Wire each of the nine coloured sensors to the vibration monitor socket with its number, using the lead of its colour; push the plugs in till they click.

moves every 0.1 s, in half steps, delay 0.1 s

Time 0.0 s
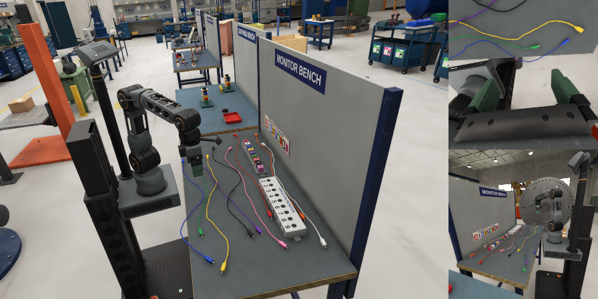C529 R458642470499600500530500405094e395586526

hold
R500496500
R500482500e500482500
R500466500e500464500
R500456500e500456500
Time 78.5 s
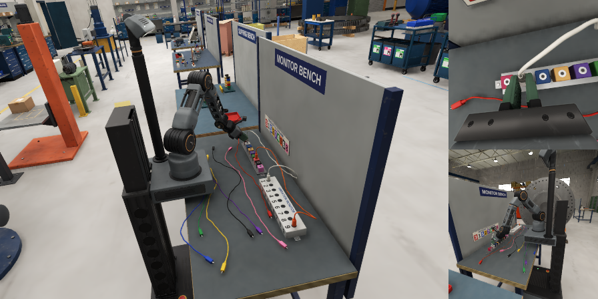C529 R516697628570571512517500401012e461590581

R500520500
R498528500498500506500
R498534500
R500540498
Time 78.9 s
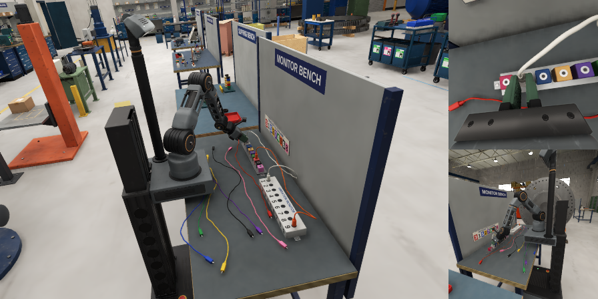C529 R516698628571570512516500401012e462591583

R500536500498498510500
hold
hold
R498514500498498506500
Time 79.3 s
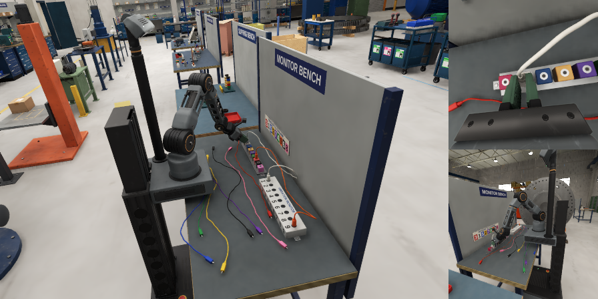C529 R516700628571570512516500401012e462592583

R500500500498498504500
R500496500
R500496500500500502500
R498496500500500500500
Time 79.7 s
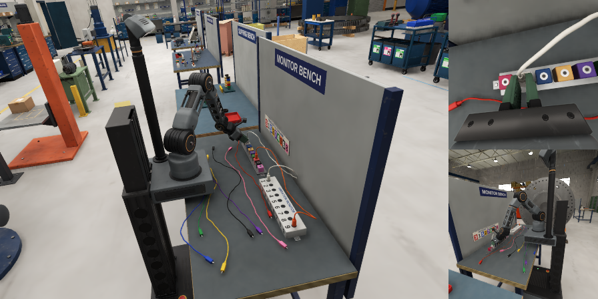C529 R516699628570571512517500401012e462591582

R500496500
hold
R500496500500500500511
R498498500
R498502500
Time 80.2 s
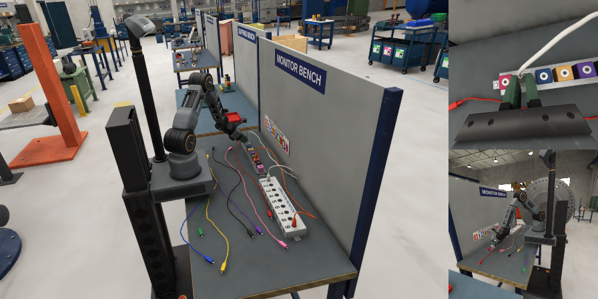C529 R516699628569571512517500401012e462591582

hold
hold
hold
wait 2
R492492498
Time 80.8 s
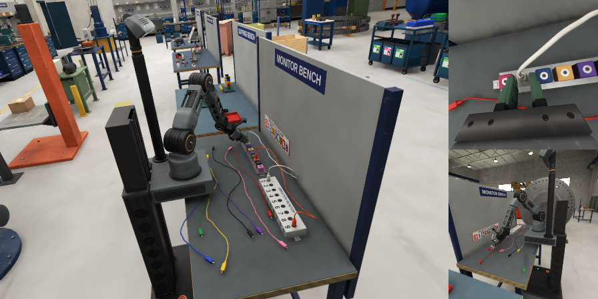C529 R516700628570571512517500401023e462591583

R486482494500498500500
R489470480500490502500
R499458462500480506500
R504448444498472508500
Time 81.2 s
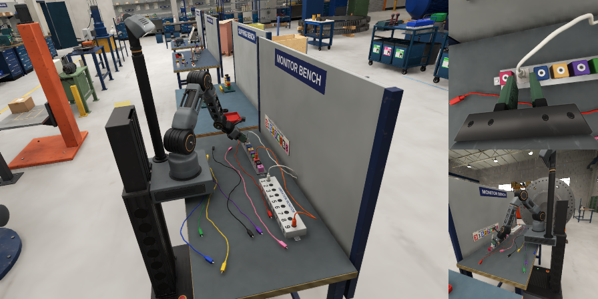C529 R514697627569571513519500402023e460587579

R504444430498470510500
R504444420496470510500
R507448414496474510500
R507454408496478508500
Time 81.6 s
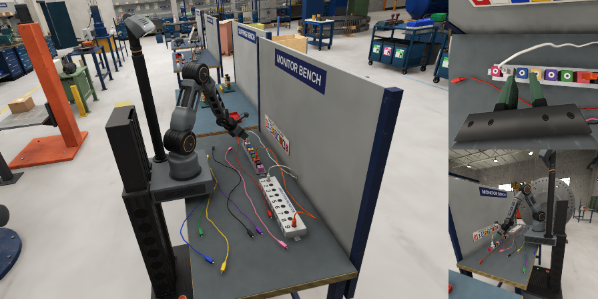C529 R515684611559576527541500409023e459574561

R509458404494482508500
R511464402492488508500
R513468400492492506500
R513476398490496506500
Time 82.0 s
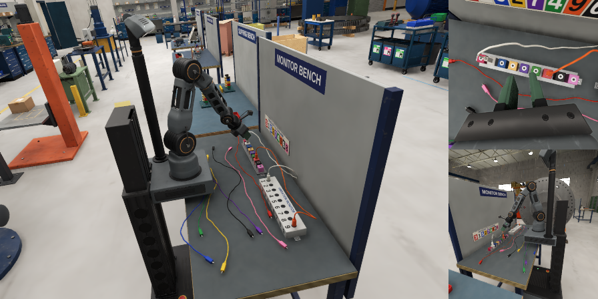C529 R516674590550581531554500416023e452566542

R513482394488498508500
R515486390488502508500
R515492388488506510500
R515498388486508512500
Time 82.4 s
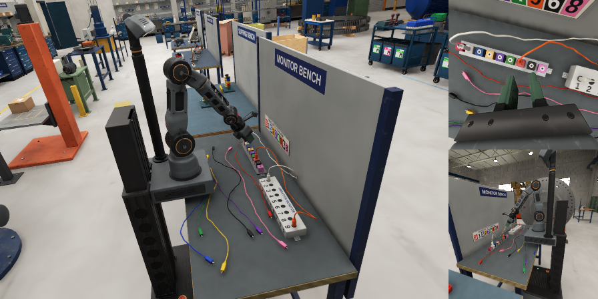C529 R518669568545586526556496417023e444563532

R515500388486510514500
R515504390488512516500
R515508388489514518500
R515512390491514520500
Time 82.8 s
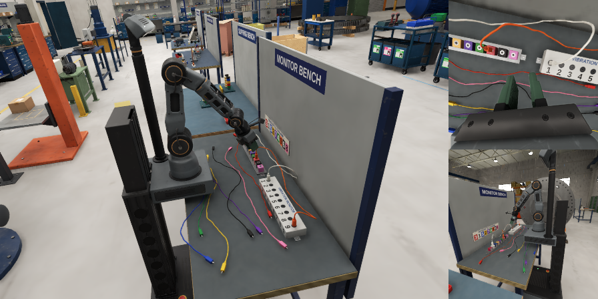C529 R521669544537592515551494414023e443563529

R515516390493514520500
R515520394495514520500
R513526396497514522500
R513530398501514524500
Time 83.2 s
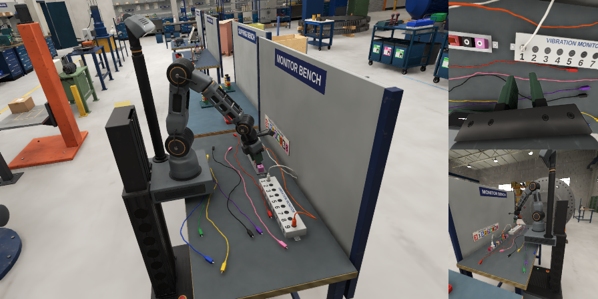C529 R523671522525596508544496410023e451564525

R513536398505514522500
R513542402507514520500
R513546406509514520500
R513552408513514518500
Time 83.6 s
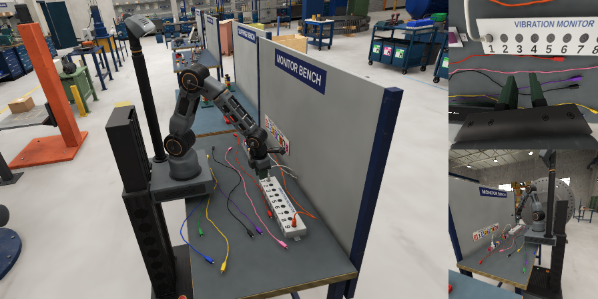C529 R525679498507599510533507406023e466570516

R511558412516514514500
R508558424516512510500
R508556436514510506500
R508550448508510504500
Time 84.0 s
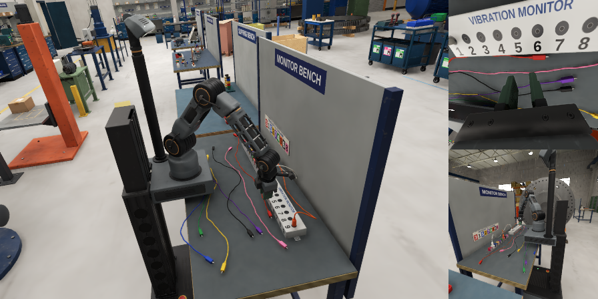C529 R526691479497598521522522405023e478581501

R505542460502508504500
R503524480
R500508494
hold
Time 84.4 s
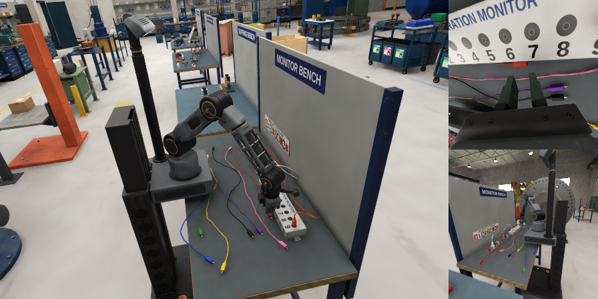C529 R527699471495597526517526405023e483589493

hold
hold
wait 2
R502500500
hold
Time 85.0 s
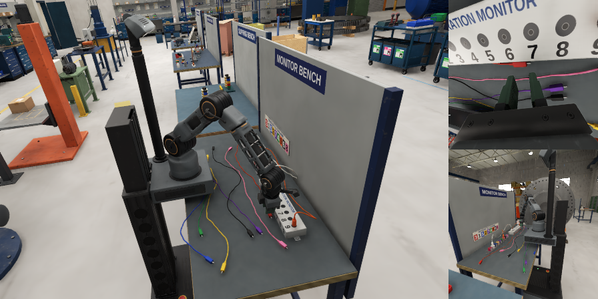C529 R527700470495597525517526405023e483589493

hold
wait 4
R502530502
R504558502
R504558500
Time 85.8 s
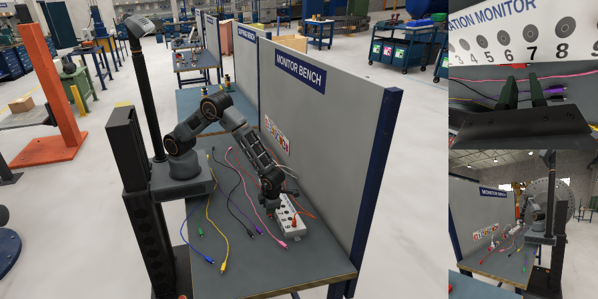C529 R528702471495597525517526405023e485591492

R500542500
R498524500
R496510500
R486510498
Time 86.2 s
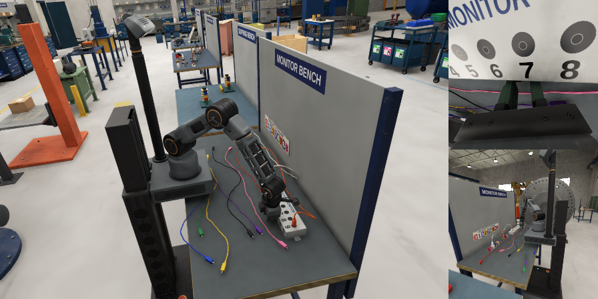C529 R528711471495597525517526405024e488596490

R478508497
R470510497500500502500
R472510497
R476510497
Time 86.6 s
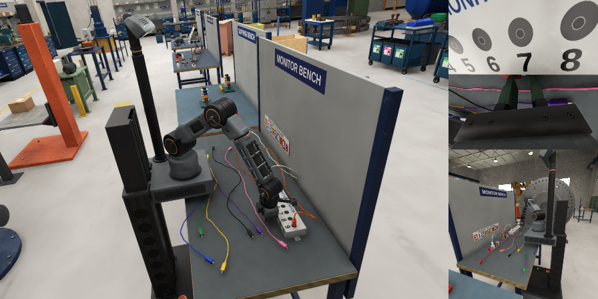C529 R526711470496597526517526405024e486595489

R482508499
R492498500
R500482500
R500480502
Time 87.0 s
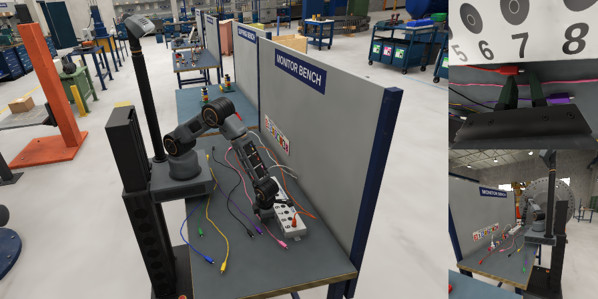C529 R522711469496596526517526405023e485594488

hold
hold
hold
hold
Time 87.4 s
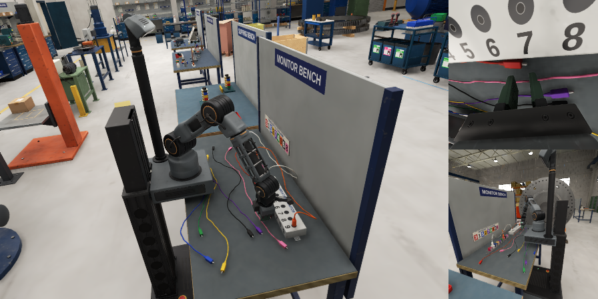C529 R522708470495597526517526405023e484593489

hold
hold
R498500498
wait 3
R500484510492486502500
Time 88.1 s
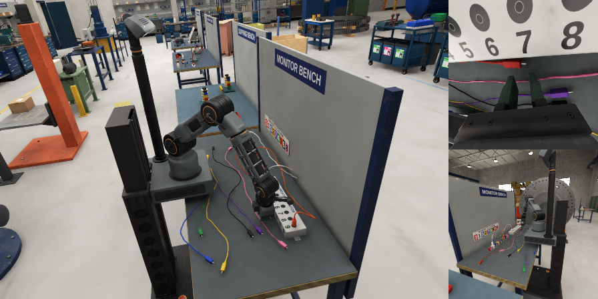C529 R522708469495597526517526405023e484593489

R499468520486474504500
R501464524484468504500
R499468522484468504500
R499472520484468506500
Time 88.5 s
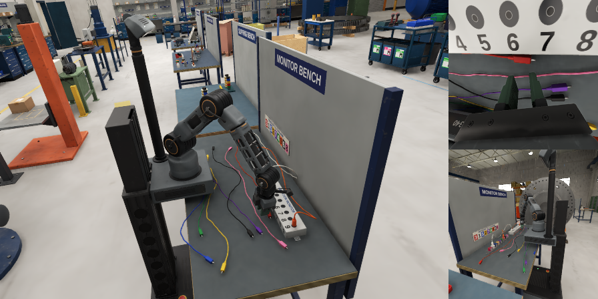C529 R522703473490598516531518407023e483588495

R499474520484468506500
R499478518484468506500
R500482516484470506500
R500484514484470506500
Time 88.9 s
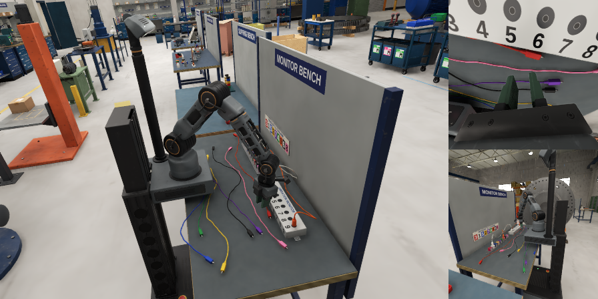C529 R522697477484599500553509416023e482583503

R500488514484470506500
R500490514484470506500
R500492512484470508500
R500494510482468507500
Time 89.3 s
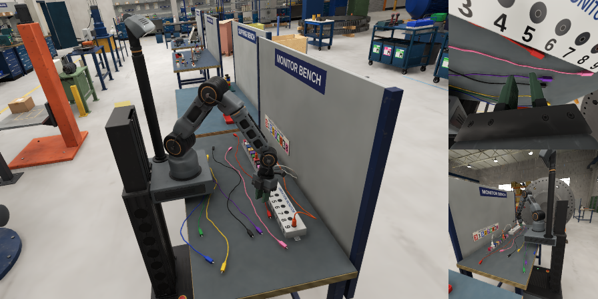C529 R522694480482597484571502430023e481580509

R500498508482468507500
R500500508482470505500
R500502508484470506500
R500502506484470508500
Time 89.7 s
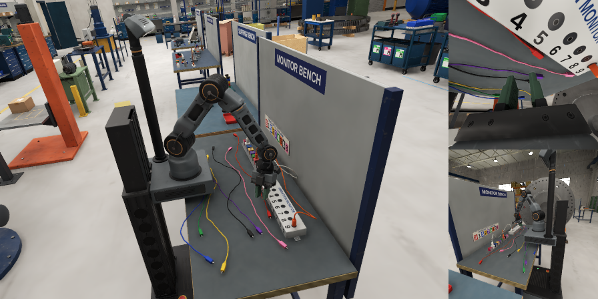C529 R522693482483593466586497449023e482579514

R500504504484470508500
R502508504484470506500
R502510504484468506500
R502512502484468506500
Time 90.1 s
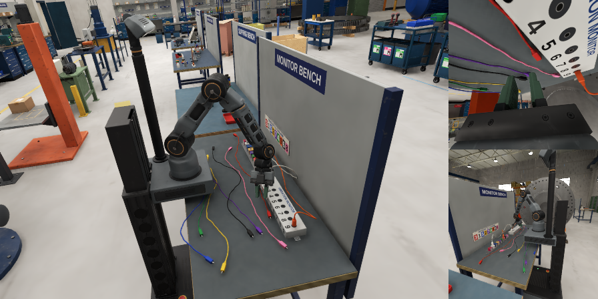C529 R522694483488587452596497471023e483579517

R502512500484468506500
R504514498486468504500
R504516498486468504500
R504518498488468502500
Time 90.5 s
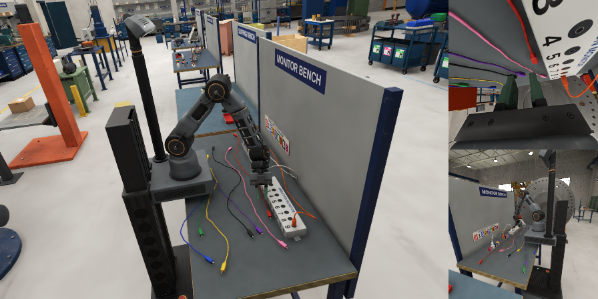C529 R522697483497581441600498492023e486581520

R504518496490470500500
R504512498494480500500
hold
hold
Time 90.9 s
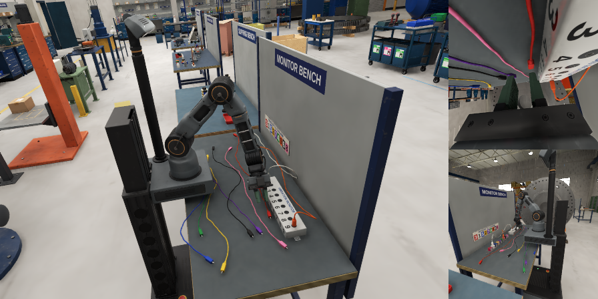C529 R523701483510576435599500515023e489584520

hold
hold
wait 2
R498486498504514498500
R498474498508528498500
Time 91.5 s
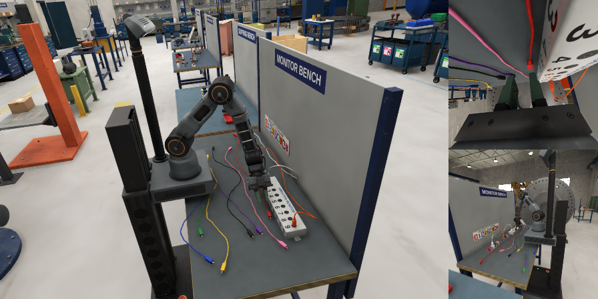C529 R524700483510576435599500515023e489584520

R498474500510534496500
R498478498512534496500
R500480496514532494500
R498482496514532494500
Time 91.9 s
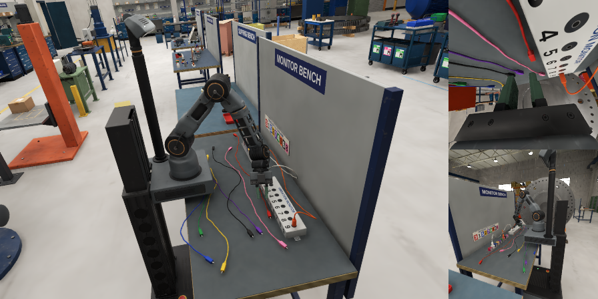C529 R523695482497581441599497490023e485580519

R498484496514532494500
R500488494516532494500
R500490494516532494500
R500490492516532492500
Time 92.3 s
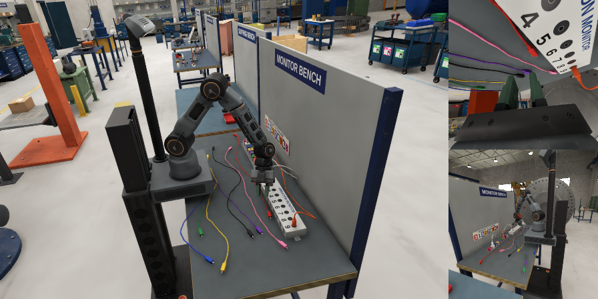C529 R523692481488587453594495465023e482579517

R502492492516530492500
R502494492518530493500
R502496492518530493500
R500498490516530492500
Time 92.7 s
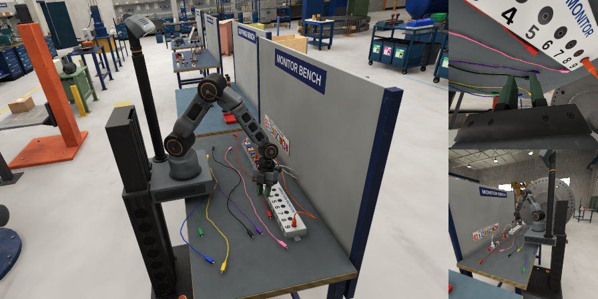C529 R523690480483593468583496444023e480578513

R502500490516532494500
R502502490518532495500
R504504488518530493500
R504506486518530493500
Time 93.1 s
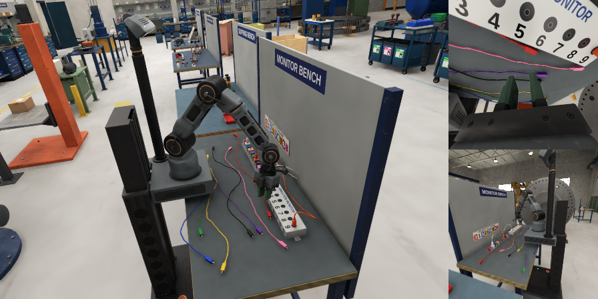C529 R524690478482597483569500427023e480579509

R504508488518530495500
R504510486518530495500
R504514486518530495500
R504516486516530494500
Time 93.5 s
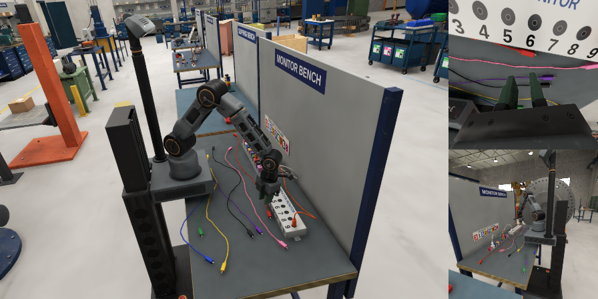C529 R525692475486599503548509413023e480581503

R506518486516530494500
R506522484518532495500
R506524484518532497500
R506524486516528498500
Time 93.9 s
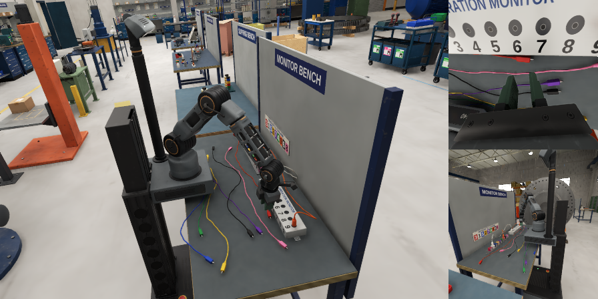C529 R526697471492598519526520406023e482586497

R504516490510516498500
R500506496
hold
R500500502500500500500
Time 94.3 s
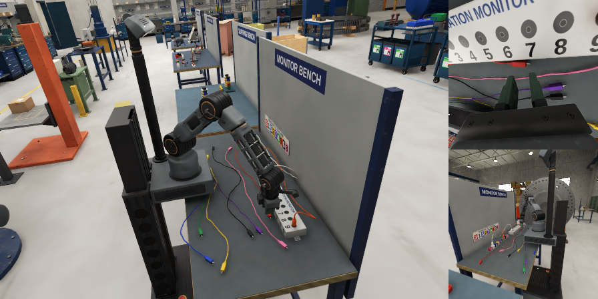C529 R527700470495597525517526405023e483589492

hold
hold
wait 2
R502530500
R504558502
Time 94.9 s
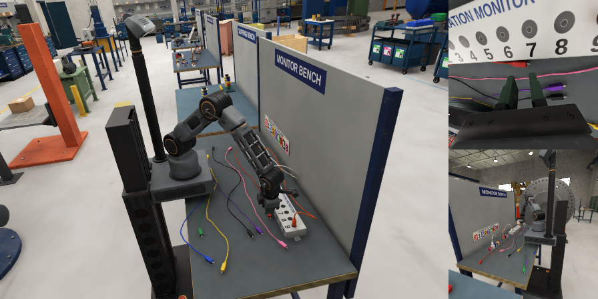C529 R527700470496597525517526405023e483589492

R504558502
R502542500
R498524500
R496508500
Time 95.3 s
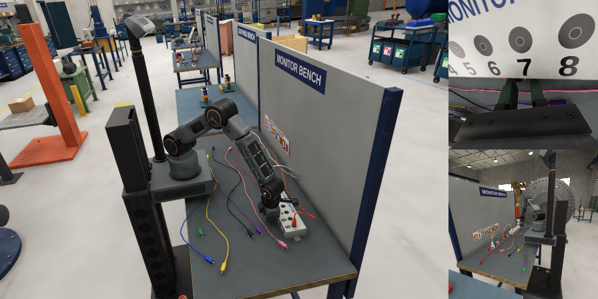C529 R527711470495597526517526405024e488596489

R486508498
R478508497
R470510497
R472510495
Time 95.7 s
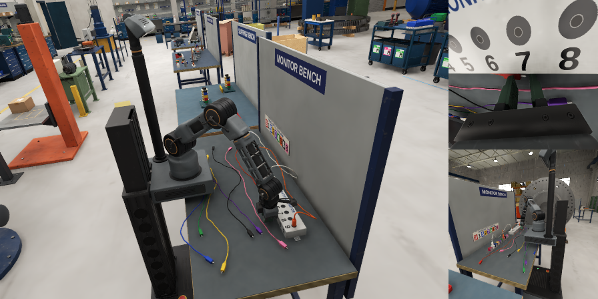C529 R525711470497596526517526405024e487596489

R476508497
R482508497
R494496498
R498480500
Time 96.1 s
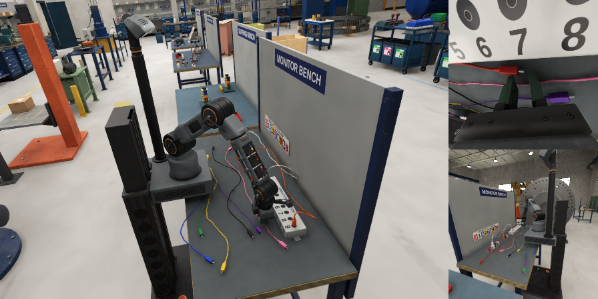C529 R521711469496596526517527405023e485594488

R498482500
hold
R502498500
hold
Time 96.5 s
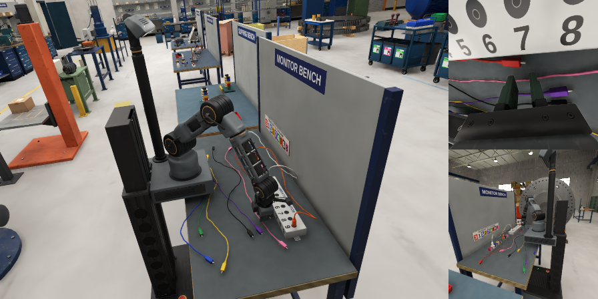C529 R521708469495597526517526405023e484593489

hold
hold
R502486510494486502500
R501470518486472502500
R501466520484466504500
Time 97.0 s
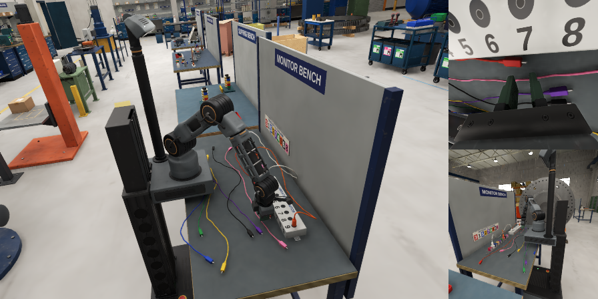C529 R521707470494597524521524405023e484591490

R501470518484466506500
R501474518484468506500
R499476518484468506500
R499478518484466506500
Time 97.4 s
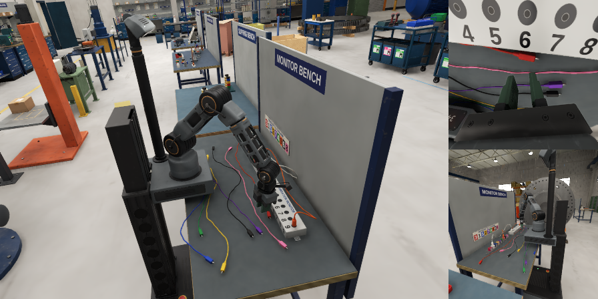C529 R522700474487599509543514411023e483585499

R502480516484468506500
R500482516482468505500
R500486516482468507500
R500488514482468507500
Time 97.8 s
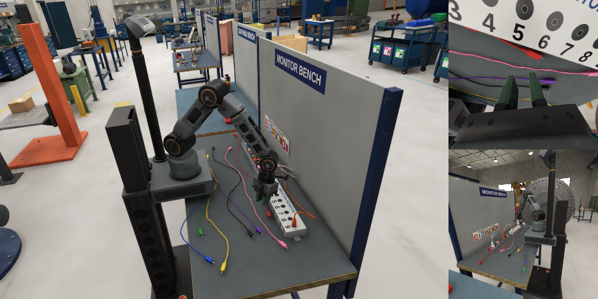C529 R522695478483598492564505424023e482581506

R500490512482468507500
R500492512482470507500
R500496512482470507500
R500500510482468507500
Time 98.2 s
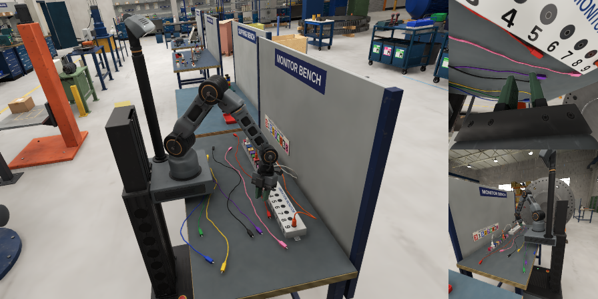C529 R522693480481595474581500441023e482579512

R502500508482468507500
R502502506482470505500
R500506506482470505500
R502510504482468505500
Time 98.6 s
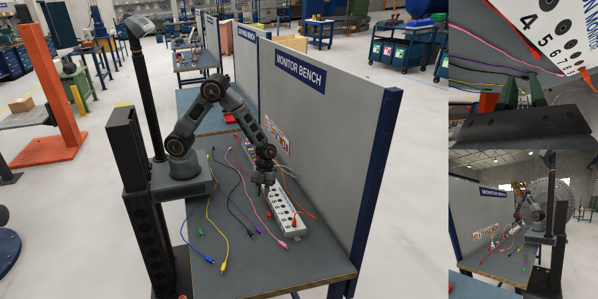C529 R522693482485589456593497462023e483579516

R502512504484468506500
R504516502484468506500
R504518500484468506500
R506524498484466504500
